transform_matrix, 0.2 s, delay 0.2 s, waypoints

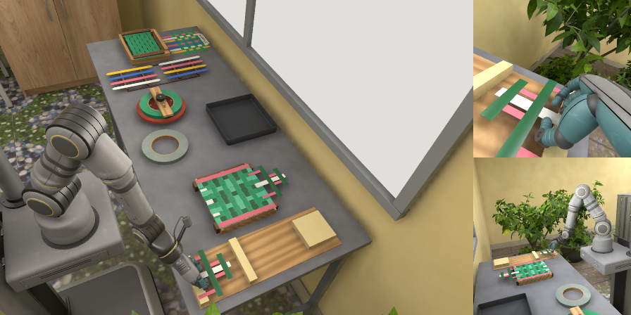R 350 -260 20, 50 0 -87, 1 -100 0, 12, tips 14 22 90, 14 56 91, 5 37 62. Base. Camera 192 -639 945, 34 59 -73, 90 -44 7
matrix: 0.865 0.006 0.501 0.350 0.006 -1.000 0.001 -0.260 0.501 0.002 -0.865 0.020; gripper: 0.012; thumb: 0.014 0.022 0.090; index: 0.014 0.056 0.091; middle: 0.005 0.037 0.062
base: 0.000 0.000 0.000

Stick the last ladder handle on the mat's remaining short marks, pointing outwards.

matrix: 0.866 0.005 0.500 0.349 0.002 -1.000 0.008 -0.260 0.500 -0.006 -0.866 0.017; gripper: 0.009; thumb: 0.014 0.025 0.091; index: 0.014 0.053 0.092; middle: 0.004 0.037 0.062
base: 0.000 0.000 -0.001
